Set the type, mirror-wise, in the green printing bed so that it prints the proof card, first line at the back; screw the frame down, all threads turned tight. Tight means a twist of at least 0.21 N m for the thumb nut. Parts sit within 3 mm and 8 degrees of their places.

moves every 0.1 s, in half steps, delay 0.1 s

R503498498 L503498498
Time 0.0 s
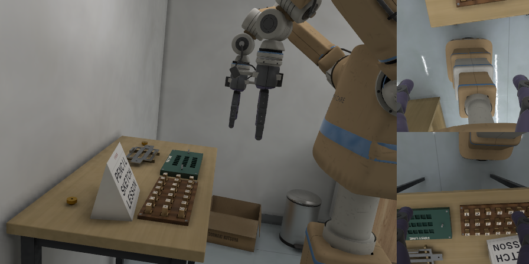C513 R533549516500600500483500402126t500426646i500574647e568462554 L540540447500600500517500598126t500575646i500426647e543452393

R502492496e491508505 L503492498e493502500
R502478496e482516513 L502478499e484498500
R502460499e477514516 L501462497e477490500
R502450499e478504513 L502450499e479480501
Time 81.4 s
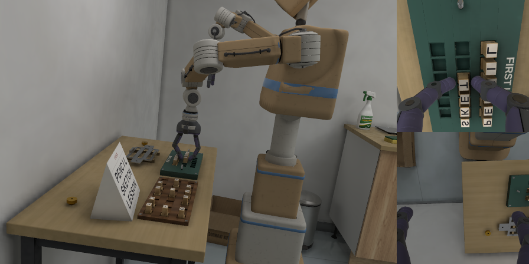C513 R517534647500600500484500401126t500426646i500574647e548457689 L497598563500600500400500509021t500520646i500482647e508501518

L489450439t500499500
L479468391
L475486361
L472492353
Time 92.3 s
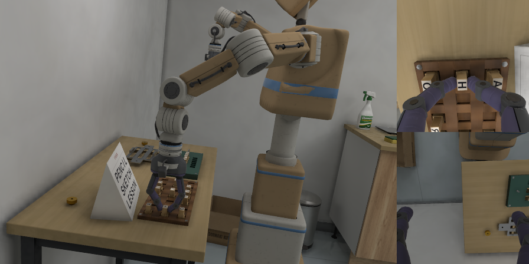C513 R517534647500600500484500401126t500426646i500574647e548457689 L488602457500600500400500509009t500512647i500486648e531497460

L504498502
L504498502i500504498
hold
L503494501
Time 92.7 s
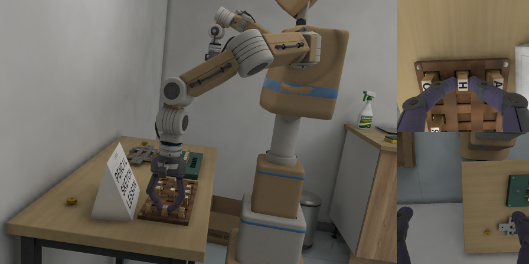C513 R517534647500600500484500401126t500426646i500574647e548457689 L488602457500600500400500509009t500513646i500487646e531497460

L504472502
L503446510
L507432543
L509438581
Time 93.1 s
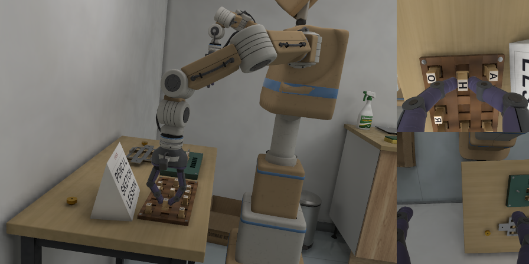C513 R517534647500600500484500401126t500426646i500574647e548457689 L488594460500600500400500509010t500513646i500487646e534492457

L512460614
L514482636
L516496642e454496544
L516498647
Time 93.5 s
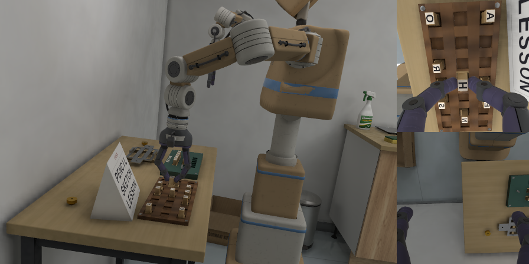C513 R517534647500600500484500401126t500426646i500574647e548457689 L490589486500600499400500509010t500513646i500487646e529490461

L514498643
L517498641
L517496644
L517496644
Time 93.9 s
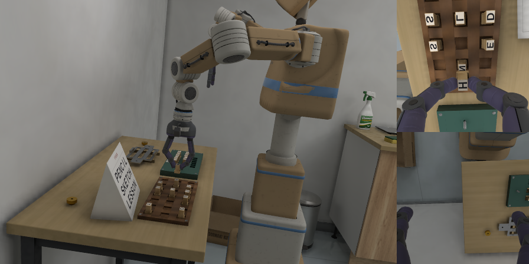C513 R517534647500600500484500401126t500426646i500574647e548456689 L493589515500600499400500509010t500513646i500487646e517492477

L514496641e449508613
L514500641
L513510627
L514524608
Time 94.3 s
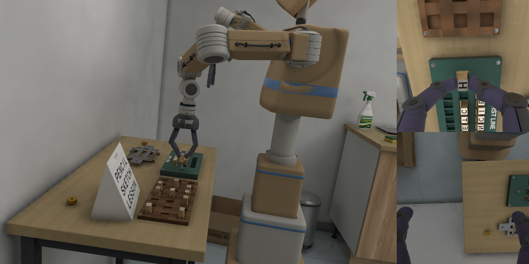C513 R517534647500600500484500401126t500426646i500574647e548456689 L495590544500600499400500509010t500513646i500487646e508495499

L509536569
L505538527
L502526503
hold
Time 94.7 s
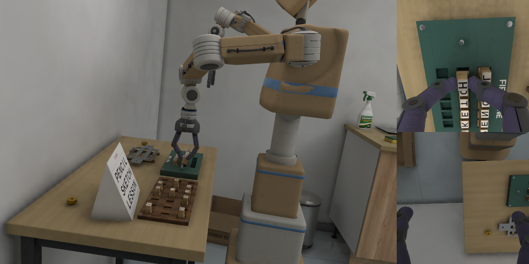C513 R517534647500600500484500401126t500426646i500574647e548456689 L496597553500600499400500509010t500513646i500487646e508500509

hold
hold
L502502499
L502510499
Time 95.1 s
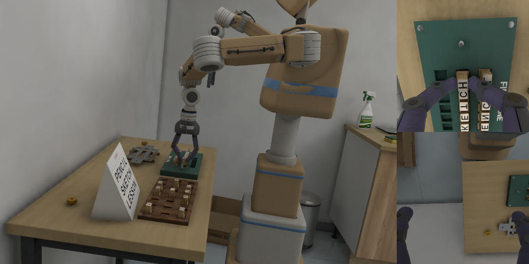C513 R517534647500600500484500401126t500426646i500574647e548456689 L496598553500600500400500509010t500513646i500487646e508500509

L502514499
L502510499
L502506499
hold
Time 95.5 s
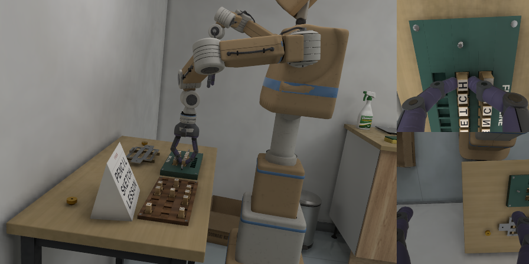C513 R517534647500600500484500401126t500426646i500574647e548456689 L496601553500600500400500509010t500513646i500487646e508502509

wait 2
Lt500499499i500502499
L503498498t500499500i500501500
Lt500502500i500498500
Lt500504500i500496500
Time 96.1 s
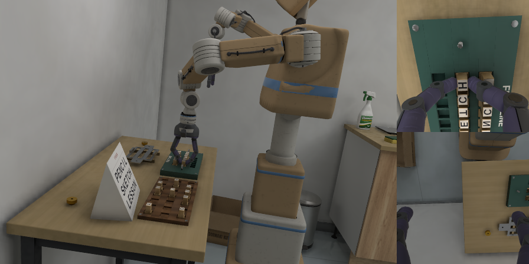C513 R517534647500600500484500401126t500426646i500574647e548456689 L496601553500600500400500509010t500514646i500486646e508502509

L504494500
L503486498
L501466495
L500448481t500501500
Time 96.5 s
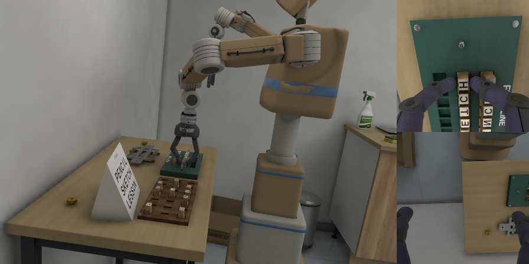C513 R517534647500600500484500401126t500426646i500574647e548456689 L496599553500600500400500509018t500517645i500483646e508501508

L498452438
L493468392
L489484362e527476386
L490494352i500499500e539478386
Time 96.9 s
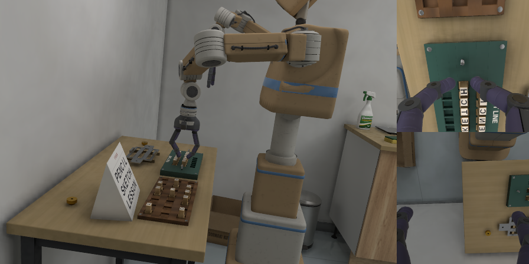C513 R517534647500600500484500401126t500426646i500574647e548456689 L495591538500600500400500509019t500518645i500483646e511495490

L490498355
L489496353
L490498352
L491504361
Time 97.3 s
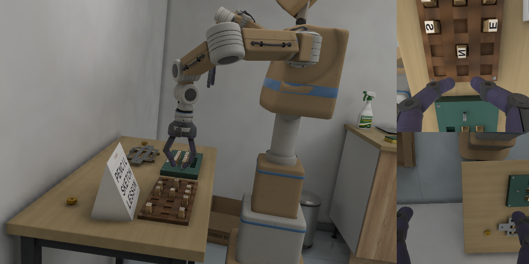C513 R517534647500600500484500401126t500426646i500574647e548456689 L492591507500600500400500509019t500518645i500482646e522492469

L493526395t500501501
L497546432
L498548469
L500536493
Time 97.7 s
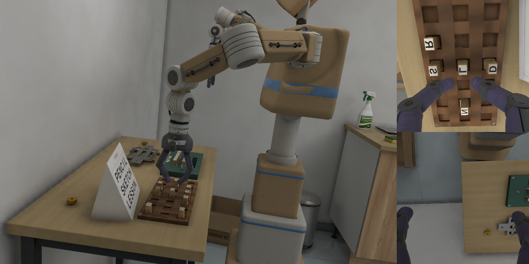C513 R517534647500600500484500401126t500426646i500574647e548457689 L491598487501600500400501509020t500519646i500482646e527495464

L502518503
L504504502
hold
hold
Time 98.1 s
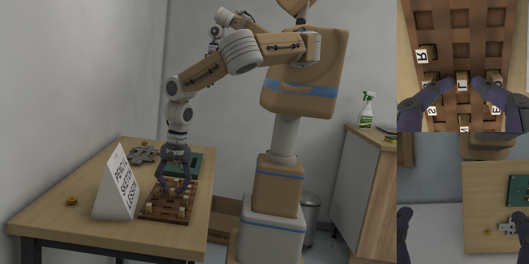C513 R517534647500600500484500401126t500426646i500574647e548456689 L490602487500600500400500509021t500519646i500482646e526497465

hold
hold
L503496505
L503496505
hold
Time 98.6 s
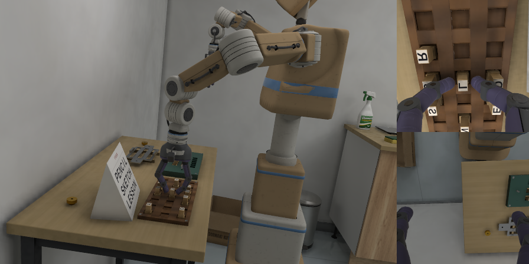C513 R517534647500600500484500401126t500426646i500574647e548456689 L490602487500600500400500509021t500519646i500482646e526497465

L502496503
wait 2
L503498501t500494500i500505500
L502498499
Lt500494500
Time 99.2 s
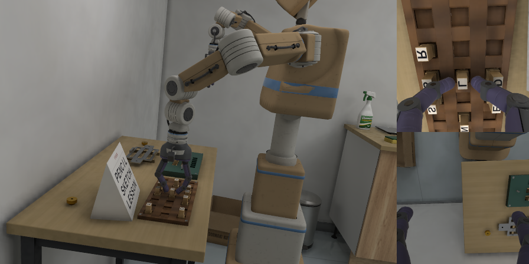C513 R517534647500600500484500401126t500426646i500574647e548456689 L490602487500600500400500509016t500516646i500483647e526497465

L503498501t500494500i500505500
Lt500498500i500501500
L504496502t500496498i500505498
L502474503
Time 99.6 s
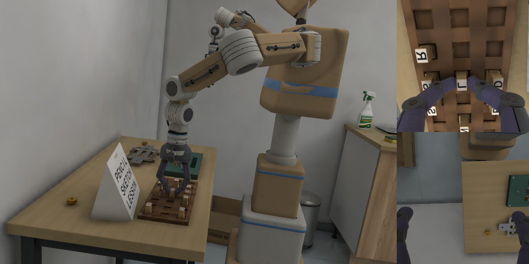C513 R517534647500600500484500401126t500426646i500574647e548456689 L490602487500600500400500509010t500512647i500485647e526497465

L502448508t500495498i500508498
L509432539i500507498e494466501
L518436576e479468520
L523458612e461484544
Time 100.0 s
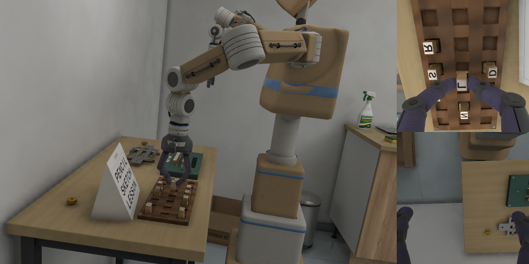C513 R517534647500600500484500401126t500426646i500574647e548457689 L491592492500600500400500509009t500512646i500486647e526491465

L524482633e449502566
L526496641e443510583
L528498640e444512597
L528496640e449510605
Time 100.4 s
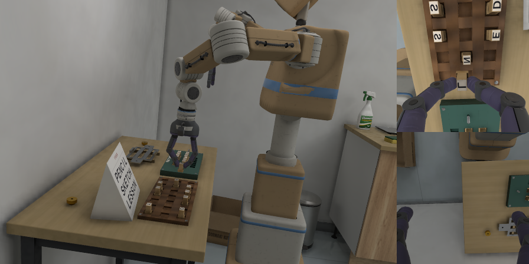C513 R517534647500600500484500401126t500426646i500574647e548456689 L496589519500600499400500509009t500512646i500486647e515492480

L530498639e455510616
L529498641
L527496642
L528498640
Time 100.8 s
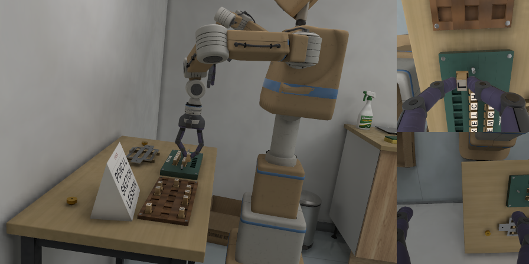C513 R517534647500600500484500401126t500426646i500574647e549457689 L501589547500600499400500509009t500512646i500486647e507494504

L528500640
L526510624
L523524608
L513534564
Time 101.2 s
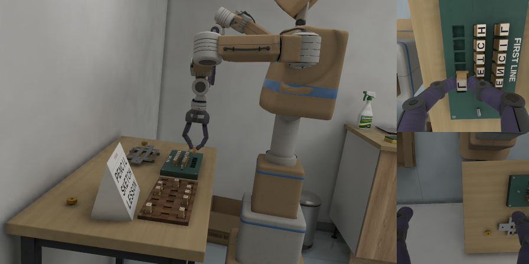C513 R517534647500600500484500401126t500426646i500574647e548457689 L506591574500600499400500509009t500512646i500486647e509499530

L507538524
L503526501
hold
L501498497
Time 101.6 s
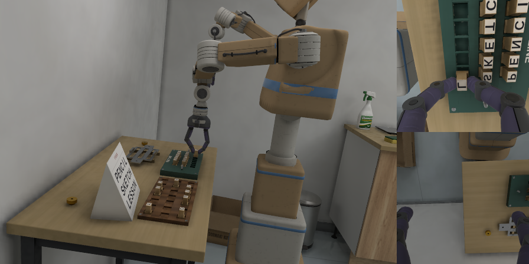C513 R517534647500600500484500401126t500426646i500574647e548457689 L507597580500600500400500509009t500512646i500486647e511502534

hold
hold
L501500495501500497500
L499502494500500496500
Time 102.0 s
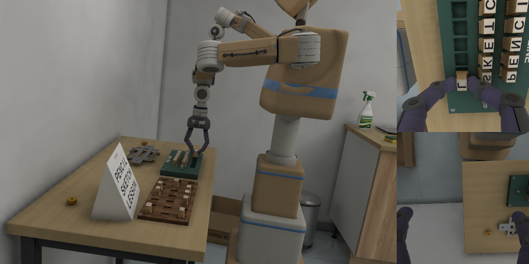C513 R517534647500600500484500401126t500426646i500574647e549457689 L507597580500600500400500509009t500512646i500486647e511502534

L500502496500500496500
L502502496
L503510498
L502516496
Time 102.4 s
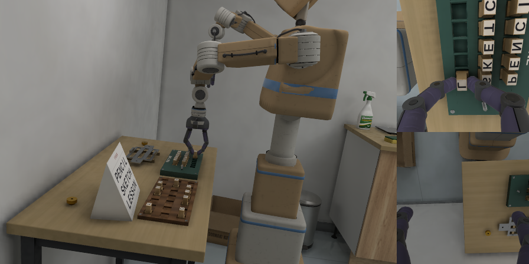C513 R517534647500600500484500401126t500426646i500574647e549457689 L507598580503600500400503509009t500512646i500486647e511503534

hold
hold
L502498499
hold
hold
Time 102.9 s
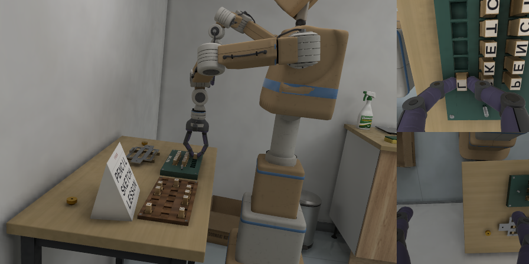C513 R517534647500600500484500401126t500426646i500574647e549457689 L507601580503600500400503509009t500512646i500486647e511504534

Lt500497499i500505498
L503500498t500499500i500502500
Lt500501500i500499500
L503498498t500503500i500497500
L503494498t500505500i500495500
L505486497t500507499i500495499
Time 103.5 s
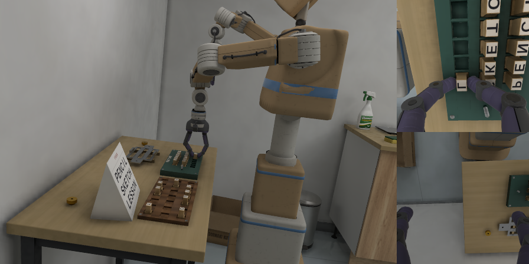C513 R517534647500600500484500401126t500426646i500574647e549457689 L507601580503600500400503509014t500515647i500484647e511505534

L504468495t500505500i500498500
L499452487t500502500
L486452450i500501500
L471462410t500499500
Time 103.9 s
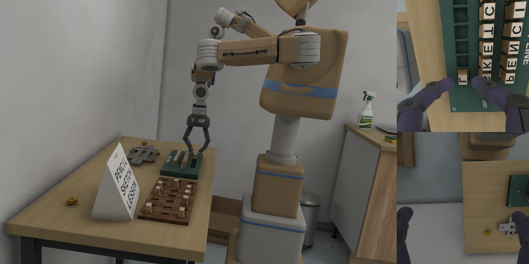C513 R517534647500600500484500401126t500426646i500574647e549457689 L506593576502600500400502509021t500519646i500481647e509500529

L461480381500500500500e485474393
L459492373e493478392
L461498369
L459498370498500501500
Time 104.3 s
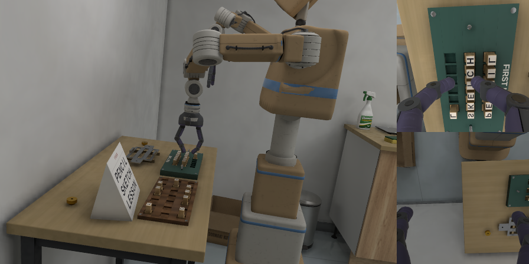C513 R517534647500600500484500401126t500426646i500574647e549457689 L497591551502600500400502509020t500519646i500482647e507495506

L459498370499500503500
L458496369
L459496370
L458498371
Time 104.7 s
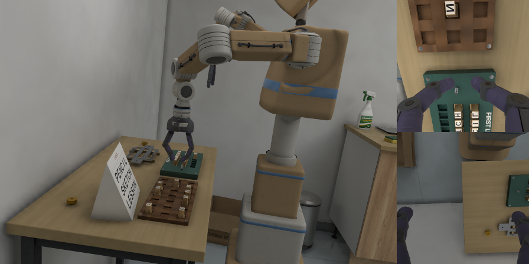C513 R517534647500600500484500401126t500426646i500574647e549457689 L488591525501600500400501509020t500519646i500482647e512493486

L458502371499500503500e529492440
L463508384e522494459
L472526414
L485546451
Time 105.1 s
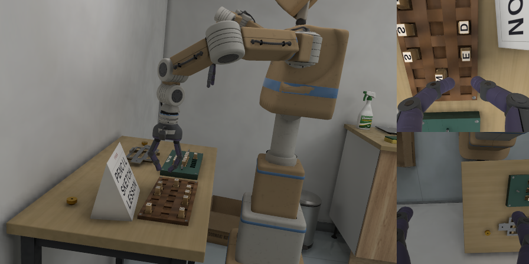C513 R517534647500600500484500401126t500426646i500574647e548457689 L480594501500600500400500509020t500519646i500482647e517493476

L496546481
L501534497
L504516502
L504504502
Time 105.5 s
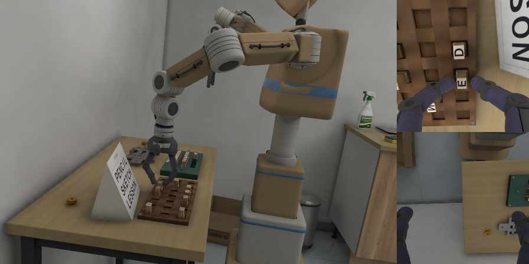C513 R517534647500600500484500401126t500426646i500574647e548457689 L479602498500600500400500509020t500519646i500482647e517497477

hold
hold
Lt500494500i500505500
L504498502
Lt500494500i500505500
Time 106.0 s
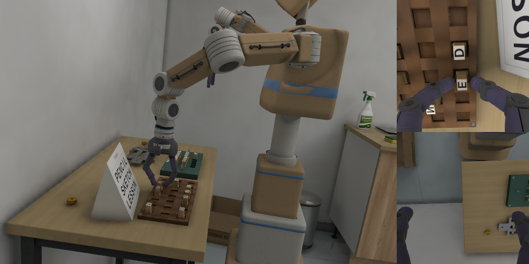C513 R517534647500600500484500401126t500426646i500574647e548457689 L480602499500600500400500509016t500516646i500484647e517498477

Lt500494500i500506500
L503498501t500498499i500503499
L503494501t500496498i500506497
L504474500
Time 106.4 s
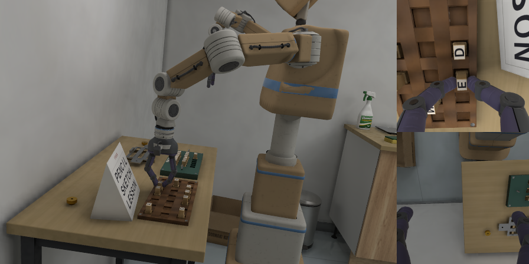C513 R517534647500600500484500401126t500426646i500574647e548457689 L480602499500600500400500509010t500513646i500486647e517498477

L506448506t500495498i500507497
L515434537i500507498
L529436576
L540458609
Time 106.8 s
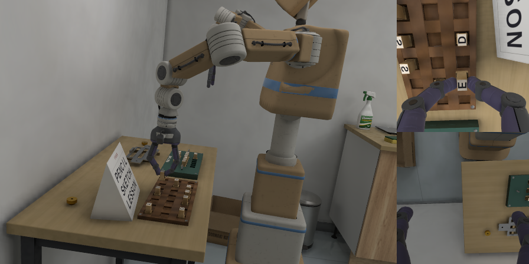C513 R517534647500600500484500401126t500426646i500574647e548457689 L482591506499600500400499509009t500512646i500487647e517492476

L546482627
L549498632
L550498633e464508592
L550498633
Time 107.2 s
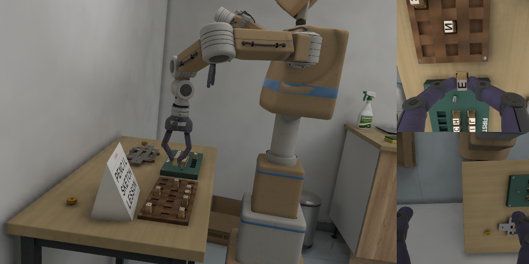C513 R517534647500600500484500401126t500426646i500574647e548457689 L491589532500600500400500509009t500512646i500487647e511493490

L550496633
L551498635
L549500632
L545512622
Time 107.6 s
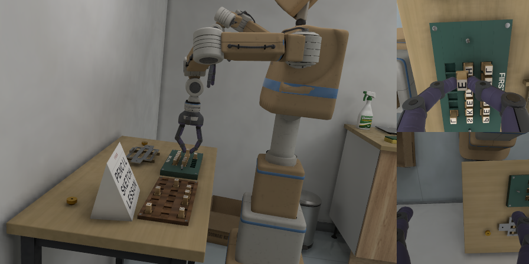C513 R517534647500600500484500401126t500426646i500574647e548457689 L501589560500600500400500509009t500512646i500487647e507496513

L539524600
L525536562
L512538523
L504526502
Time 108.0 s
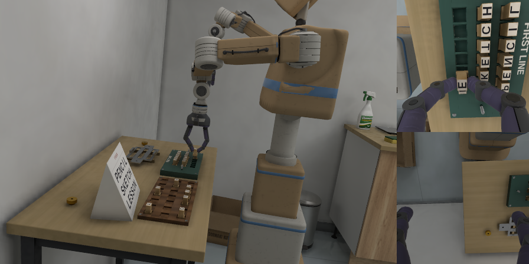C513 R517534647500600500484500401126t500426646i500574647e548457689 L507596575500600499400500509009t500512646i500487647e509502528

hold
hold
hold
hold
hold
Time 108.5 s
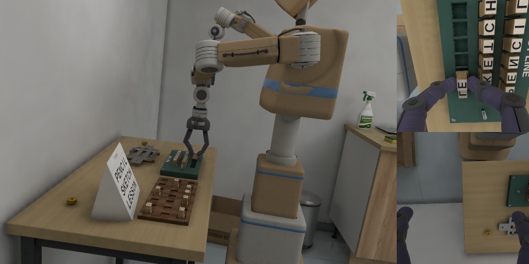C513 R517534647500600500484500401126t500426646i500574647e548457689 L506597575500600500400500509009t500512646i500487647e509502528

L501498495
L502498492
hold
hold
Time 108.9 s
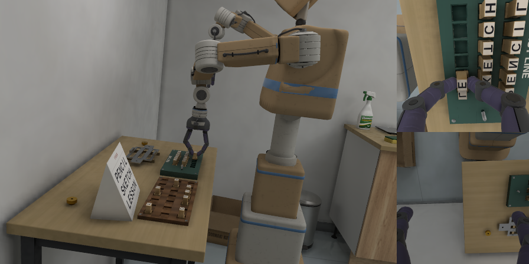C513 R517534647500600500484500401126t500426646i500574647e548457689 L506597574500600500400500509009t500512646i500487647e509502527

L502498499
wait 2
L503502501
L504506502
L503514501
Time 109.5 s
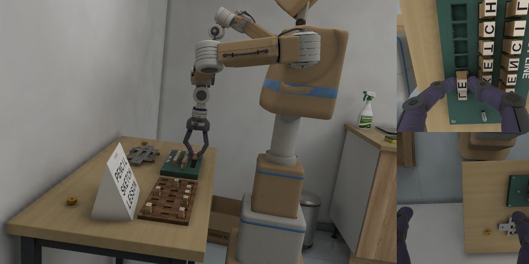C513 R517534647500600500484500401126t500426646i500574647e548457689 L506598574500600500400500509009t500512646i500487647e510503528

L502514499
L501508497
hold
hold
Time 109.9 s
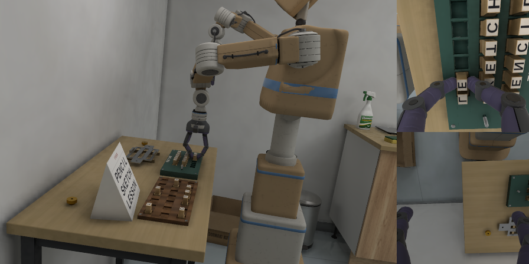C513 R517534647500600500484500401126t500426646i500574647e548457689 L506601574500600500400500509009t500512646i500487647e510504528

hold
L503500498t500497499i500504499
Lt500499500i500501500
Lt500502500i500498500
L503496498t500504500i500496500
